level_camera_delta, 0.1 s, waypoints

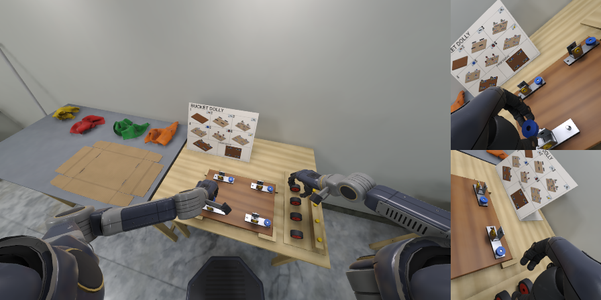R 306 595 297, 0 100 0, -42 0 91, 42, tips 15 18 124, 24 75 125, 6 75 125, -10 40 66, -21 39 60. L -58 616 265, 0 100 0, -26 0 -96, 20, tips 14 -27 124, 24 -62 125, 6 -61 125, -10 -41 56, -22 -42 51. Base. Head 0 49. Camera 757, 0 75 66, 100 0 0

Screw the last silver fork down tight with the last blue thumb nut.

R500500499500500500499t498500500i501500500m500500500r500500500l501500499 L540558494501501500485t502483495i498510497m500507497r499498499l500500500 B500500500 E500500
